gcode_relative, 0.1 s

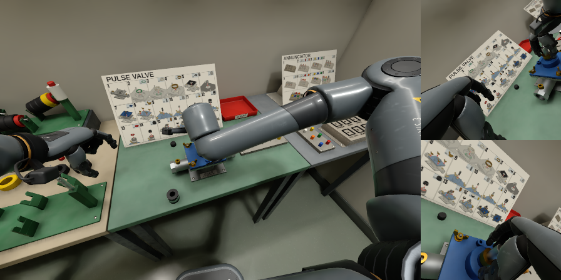R 515 -38 136, 5 -2 -100, 97 -23 5, 42, tips 17 19 124, 26 76 125, 6 78 125, -13 41 61. L 418 241 219, 19 -5 -98, -95 24 -20, 46, tips 17 -4 124, 27 -89 125, 6 -44 75, -13 -40 66. Base. Head -8 45. Camera 131 -12 535, 70 -10 -71, -14 -99 0

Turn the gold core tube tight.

T1 G91 G1 X0.4 Y-0.7 Z-0.2 A-0.5 B0.2 C11.6 S42.4
T1 M100 (middle) 0.0 -0.1 1.0
T1 M100 (ring) 0.3 0.2 2.0
T2 G91 G1 X0.0 Y0.0 Z0.0 A0.0 B0.0 C0.0 S46.3
